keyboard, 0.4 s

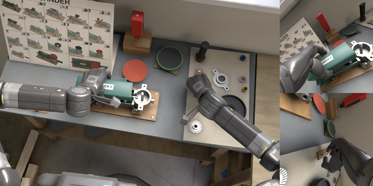R 230 1106 440, 36 91 23, -53 0 85, 8, tips 17 30 107, 18 63 108, 6 43 74, -10 40 66, -22 39 60. L -120 1023 418, 10 99 10, -16 11 -98, 54, tips 14 -11 124, 23 -80 126, 6 -80 125, -10 -43 56, -22 -42 51. Base. Camera 1143, 0 93 36, 100 0 0

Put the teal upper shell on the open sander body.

L> f2 w1 j4 x15
